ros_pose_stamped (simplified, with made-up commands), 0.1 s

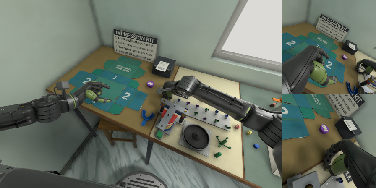R 543 -53 16, 0 0 -100, 93 36 0, 19, tips 15 27 124, 24 62 125, 6 61 125, -10 40 62, -21 39 56. L 418 220 137, 33 -79 -52, -92 -39 1, 41, tips 15 -9 125, 15 -85 125, 6 -44 75, -10 -40 66, -22 -39 60. Base. Camera 98 15 558, 63 11 -77, 17 -98 0
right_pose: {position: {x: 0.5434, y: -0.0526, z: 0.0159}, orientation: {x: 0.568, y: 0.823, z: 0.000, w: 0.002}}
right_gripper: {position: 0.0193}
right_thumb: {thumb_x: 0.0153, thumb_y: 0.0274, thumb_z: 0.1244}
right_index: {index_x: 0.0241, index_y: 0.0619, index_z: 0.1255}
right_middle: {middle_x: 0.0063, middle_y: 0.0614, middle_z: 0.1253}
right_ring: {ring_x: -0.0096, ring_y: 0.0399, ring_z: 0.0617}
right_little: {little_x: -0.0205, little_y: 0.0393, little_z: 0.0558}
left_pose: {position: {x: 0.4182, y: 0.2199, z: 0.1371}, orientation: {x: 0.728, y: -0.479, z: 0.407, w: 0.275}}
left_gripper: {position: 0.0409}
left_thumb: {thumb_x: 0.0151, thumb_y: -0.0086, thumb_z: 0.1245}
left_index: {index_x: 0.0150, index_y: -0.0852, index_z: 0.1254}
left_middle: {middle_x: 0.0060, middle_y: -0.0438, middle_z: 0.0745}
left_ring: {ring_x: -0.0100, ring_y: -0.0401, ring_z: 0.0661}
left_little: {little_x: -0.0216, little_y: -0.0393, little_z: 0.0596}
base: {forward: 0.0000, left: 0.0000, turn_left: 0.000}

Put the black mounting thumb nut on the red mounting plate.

right_pose: {position: {x: 0.5434, y: -0.0525, z: 0.0159}, orientation: {x: 0.568, y: 0.823, z: 0.000, w: 0.002}}
right_gripper: {position: 0.0040}
right_thumb: {thumb_x: 0.0162, thumb_y: 0.0363, thumb_z: 0.1222}
right_index: {index_x: 0.0226, index_y: 0.0563, index_z: 0.1235}
right_middle: {middle_x: 0.0062, middle_y: 0.0567, middle_z: 0.1233}
right_ring: {ring_x: -0.0096, ring_y: 0.0399, ring_z: 0.0587}
right_little: {little_x: -0.0201, little_y: 0.0400, little_z: 0.0544}
left_pose: {position: {x: 0.4182, y: 0.2199, z: 0.1371}, orientation: {x: 0.728, y: -0.479, z: 0.407, w: 0.274}}
left_gripper: {position: 0.0408}
left_thumb: {thumb_x: 0.0152, thumb_y: -0.0084, thumb_z: 0.1245}
left_index: {index_x: 0.0150, index_y: -0.0846, index_z: 0.1254}
left_middle: {middle_x: 0.0060, middle_y: -0.0438, middle_z: 0.0741}
left_ring: {ring_x: -0.0098, ring_y: -0.0401, ring_z: 0.0663}
left_little: {little_x: -0.0214, little_y: -0.0393, little_z: 0.0596}
